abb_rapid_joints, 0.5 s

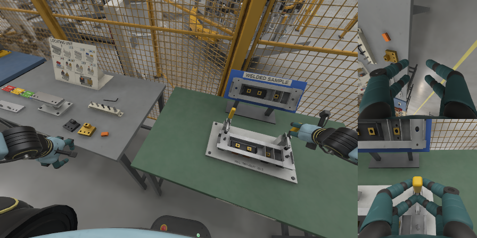R joints 68 83 -92 105 -143 35 -27, 555 -447 1000, 71 -13 -70, -18 -98 0, 11, tips 18 -13 130, 19 14 130, -19 4 127, -19 -6 127. L joints 27 120 -67 134 -128 43 -134, 304 499 990, 26 30 -92, -96 4 -26, 32, tips 19 24 131, 19 -24 131, -19 -24 131, -19 24 131. Torso joints 811. Base. Camera 133 11 1505, 62 10 -78, 15 -99 0
T_ROB_R: MoveAbsJ [68.5,83.0,-92.5,104.7,-143.0,35.1,-26.8], vmax, fine, tool0;
T_ROB_R: g_MoveTo 11.2;
T_ROB_R: Set_thumb [18.2,-13.2,129.6];
T_ROB_R: Set_index [18.6,14.2,130.1];
T_ROB_R: Set_middle [-18.6,4.0,126.6];
T_ROB_R: Set_ring [-18.6,-5.6,127.5];
T_ROB_L: MoveAbsJ [27.0,120.0,-67.4,133.6,-128.1,42.5,-133.6], vmax, fine, tool0;
T_ROB_L: g_MoveTo 32.2;
T_ROB_L: Set_thumb [18.6,24.0,130.8];
T_ROB_L: Set_index [18.6,-24.3,130.9];
T_ROB_L: Set_middle [-18.6,-23.7,131.2];
T_ROB_L: Set_ring [-18.6,23.8,130.9];
Set_torso [810.7];
Set_base [0.0,0.0,0.0];

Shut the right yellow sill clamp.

T_ROB_R: MoveAbsJ [69.2,84.2,-91.9,106.2,-141.5,36.2,-28.2], vmax, fine, tool0;
T_ROB_R: g_MoveTo 15.5;
T_ROB_R: Set_thumb [18.3,-16.6,129.7];
T_ROB_R: Set_index [18.6,17.8,130.3];
T_ROB_R: Set_middle [-18.6,7.5,126.8];
T_ROB_R: Set_ring [-18.6,-9.0,127.6];
T_ROB_L: MoveAbsJ [27.0,120.0,-67.4,133.6,-128.2,42.5,-133.5], vmax, fine, tool0;
T_ROB_L: Set_index [18.6,-24.4,130.8];
T_ROB_L: Set_middle [-18.6,-23.1,130.6];
T_ROB_L: Set_ring [-18.6,23.6,130.4];
Set_base [-0.2,0.1,0.0];
